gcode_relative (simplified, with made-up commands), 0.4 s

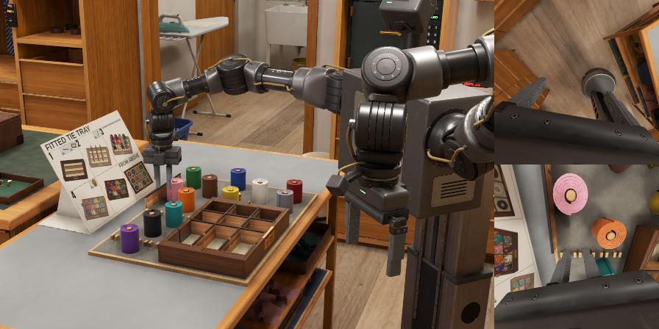R 467 -666 103, 0 1 -100, -86 52 0, 24. L 449 473 394, 0 0 -100, 0 -100 0, 110. Base. Camera 1022 1310 894, -37 -87 -34, -92 39 0

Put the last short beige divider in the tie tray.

T1 G91 G1 X16.4 Y-46.8 Z-1.5 A-0.4 B0.0 C-11.8 S23.8
